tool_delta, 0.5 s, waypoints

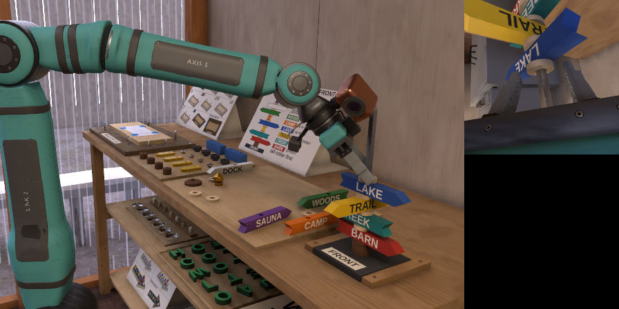R 273 277 918, 65 74 -15, 24 -1 97, 58. Camera 1288, 0 26 97, 100 -1 0

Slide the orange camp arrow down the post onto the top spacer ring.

R570519443481501477500
